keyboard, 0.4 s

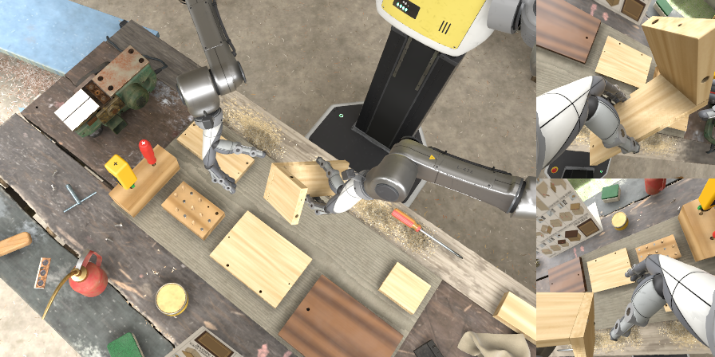R -36 1023 461, 81 51 -30, -59 72 -36, 104, tips 9 -10 133, 25 112 135, 6 112 135, -11 113 131. L 130 1043 448, -51 49 71, 20 -73 65, 79, tips 10 -1 135, 25 -92 136, 7 -101 135, -11 -102 131. Base. Camera 2055, 2 92 40, 100 -2 0

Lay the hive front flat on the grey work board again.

R> a28 f26 s7 q8 j14 L> a2 f30 s8 k14 e9 l4 x15
